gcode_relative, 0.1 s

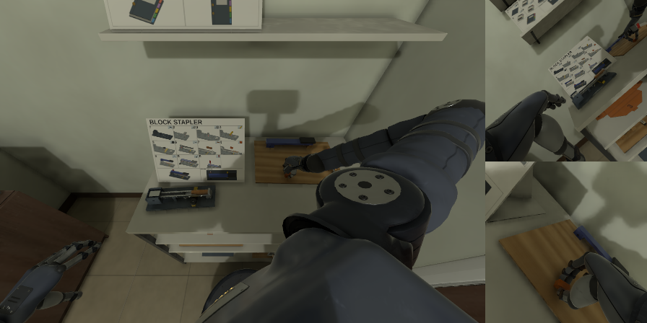R 320 -524 830, 0 0 -100, 91 -41 0, 12, tips 15 33 124, 24 59 125, 6 60 125, -10 40 66, -22 39 60. L 424 225 957, 27 -32 -91, -58 69 -42, 96, tips 15 12 123, 21 -106 124, 4 -106 125, -13 -107 122, -28 -104 102. Base. Head -41 49. Camera 109 -50 1468, 49 -42 -76, -65 -76 0

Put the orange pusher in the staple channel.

T1 G91 G1 X0.0 Y0.0 Z0.0 A0.0 B0.0 C0.0 S8.6
